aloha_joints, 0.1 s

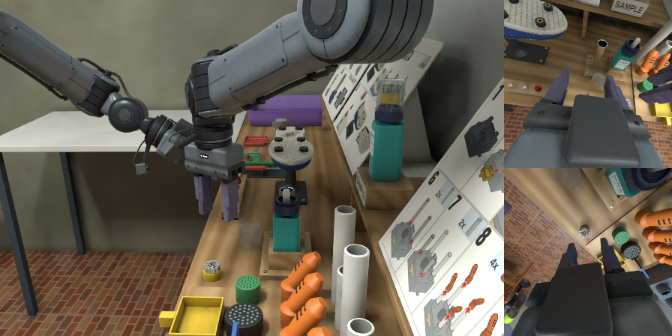R joints -9 11 -68 88 18 -74 51, 140 26 138, 1 -1 -100, 0 -100 1, 46. L joints -26 20 -10 84 -41 3 -14, 262 124 166, 44 -73 -53, -86 -51 0, 68. Torso joints 787. Base. Camera -409 -442 477, 77 54 -34, 57 -82 -3
[-0.458, 0.349, -0.181, 1.471, -0.716, 0.059, -0.251, 0.72, -0.154, 0.184, -1.183, 1.529, 0.307, -1.295, 0.896, 0.49, 0.787, 0.000, 0.000, 0.000]

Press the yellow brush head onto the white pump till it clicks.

[-0.458, 0.349, -0.181, 1.470, -0.716, 0.059, -0.251, 0.72, -0.094, 0.162, -1.220, 1.388, 0.098, -1.204, 0.700, 0.49, 0.787, 0.000, 0.000, 0.000]
